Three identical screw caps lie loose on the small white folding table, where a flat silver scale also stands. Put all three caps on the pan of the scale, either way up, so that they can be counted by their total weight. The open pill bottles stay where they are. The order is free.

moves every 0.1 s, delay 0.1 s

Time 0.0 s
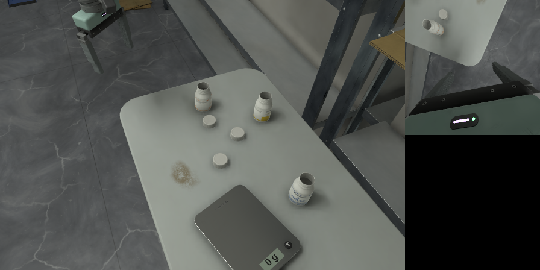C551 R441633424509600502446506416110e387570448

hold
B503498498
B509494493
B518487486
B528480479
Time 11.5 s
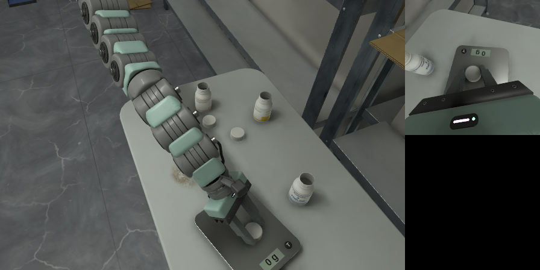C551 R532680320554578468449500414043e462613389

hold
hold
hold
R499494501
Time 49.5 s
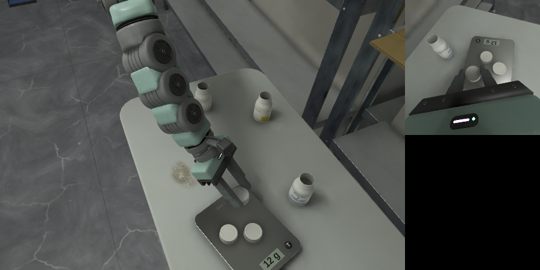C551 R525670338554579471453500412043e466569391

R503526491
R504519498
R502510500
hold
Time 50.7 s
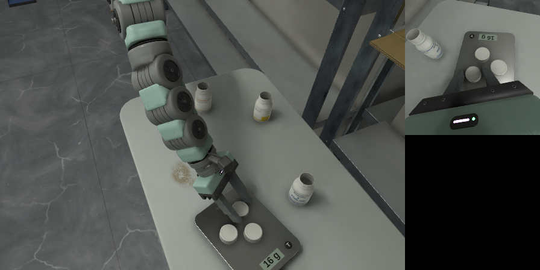C551 R526680334553579469450500413054e469584394

hold
R499494501
R497484501
R498483502
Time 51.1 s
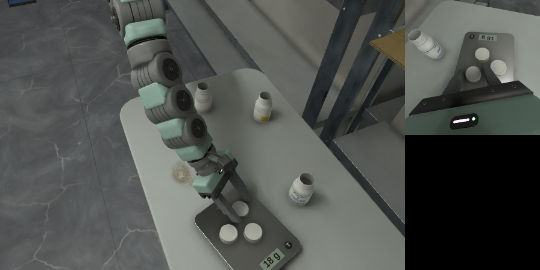C551 R526678335553579469450499413055e469583394

R499490500e499493504
Re501506510
Re500510511
Re501512512
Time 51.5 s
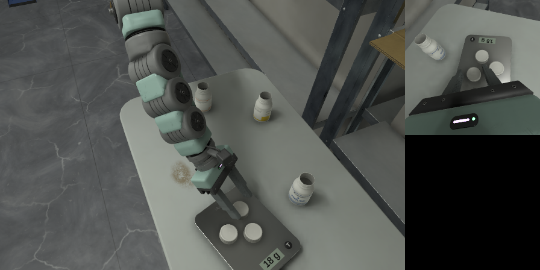C551 R525674335553579469450499413055e468579396

Re500514513
R500499499500501500500
hold
hold
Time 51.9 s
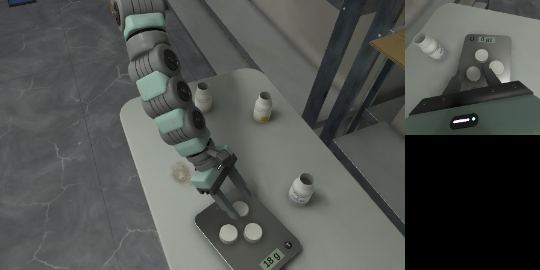C551 R525674335553579469449500414055e468584399

hold
Re489535518
Re485542520
Re484537516
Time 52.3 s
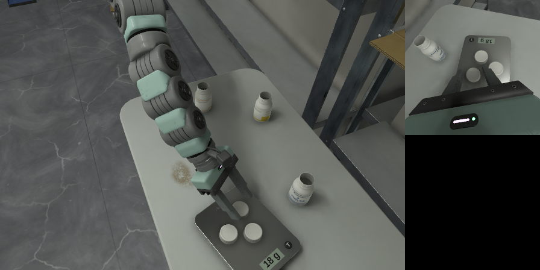C551 R525674334552579469449500414055e468586401

Re485527509
Re486522503
Re487517500
Re486516498
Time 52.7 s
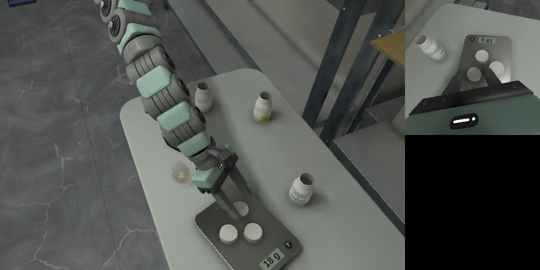C551 R525674335552580469449500414055e462597404

Re486514497
Re485514495
Re485513495
Re485513494
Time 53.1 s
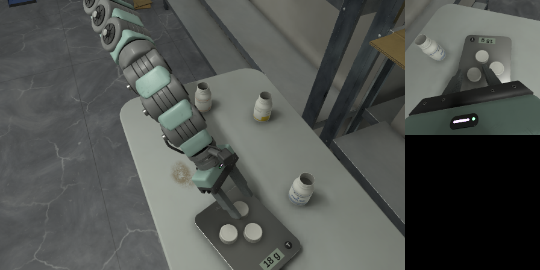C551 R525674335552579469449499414055e457603403

Re486512494
R501500500e487512493
Re489510494
Re492509494
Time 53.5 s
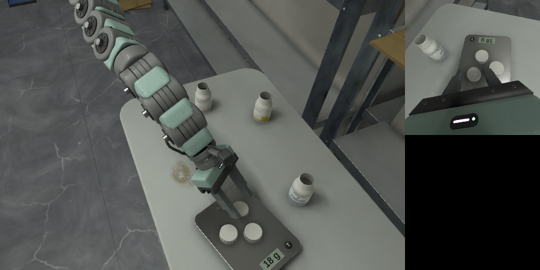C551 R525674335552579469449499414055e452608401

Re493508494
hold
Re493508496
hold
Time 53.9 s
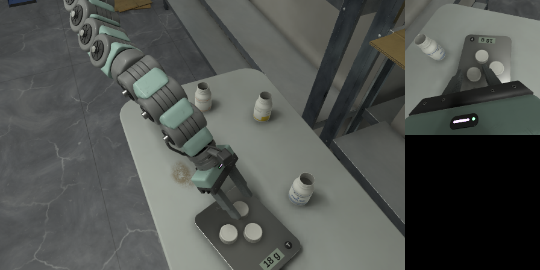C551 R525674335552579469449499414055e450611399

Re494509496
hold
Re495509496
hold
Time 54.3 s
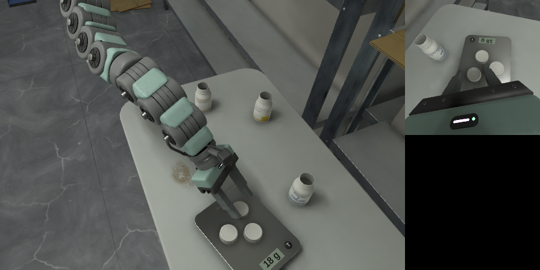C551 R525674335553579469449499414055e448613398

Re497508498
R500501501
Re499508499
hold
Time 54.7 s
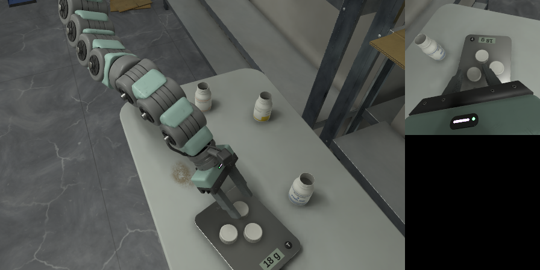C551 R525674335552579469449500414055e447617398

hold
Re501505501
hold
hold
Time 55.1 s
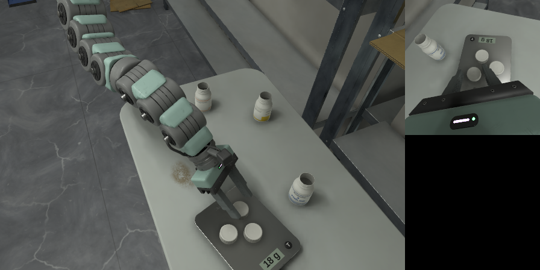C551 R525674335553579469449500414055e448619398

Re503504502
hold
hold
Re503502502
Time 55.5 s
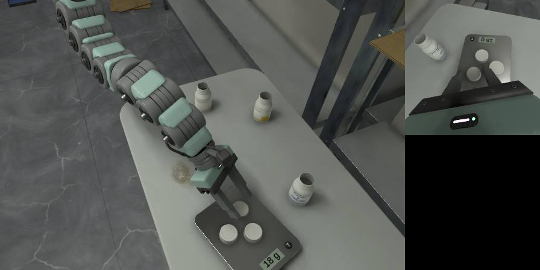C551 R525674335553579469449500414055e449621399

hold
Re505501504
hold
Re504498503
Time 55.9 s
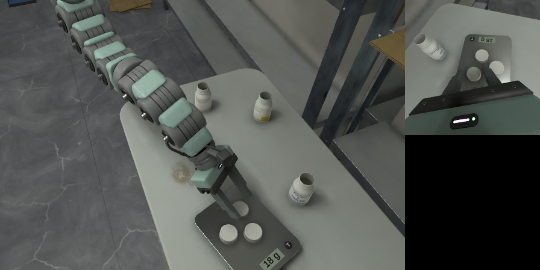C551 R525674335553579469449500414055e450621400

hold
Re504498503
hold
Re504497503
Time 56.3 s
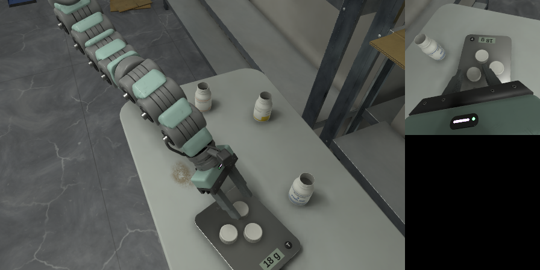C551 R525674335553579469449500414055e451621401

hold
R499498501500499500515
R493483505e501493510
R486464509
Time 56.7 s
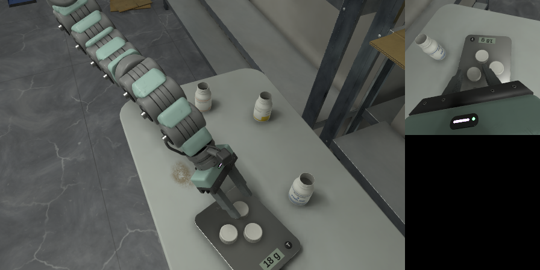C551 R525673335553579469450499413055e452620402

R477456513
R473462517
R474471515e497494515
R481480512
